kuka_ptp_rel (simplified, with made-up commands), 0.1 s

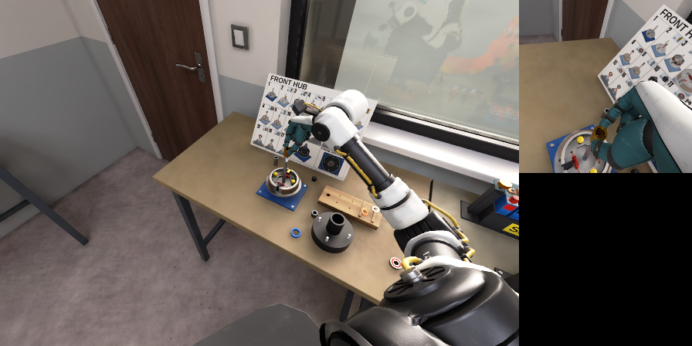R joints 16 49 115 50 -80 41, 497 -362 202, 7 34 -94, 97 -24 -1, 7, tips 15 31 125, 15 62 125, 7 44 69, -9 41 61, -21 40 56. Torso joints 400. Base. Head -27 46. Camera 68 -42 653, 61 -31 -73, -45 -89 0

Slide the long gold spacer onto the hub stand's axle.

PTP_REL {A1 -1.23, A2 -0.83, A3 -0.55, A4 -1.00, A5 1.25, A6 -0.74}
GRIP(0.0)
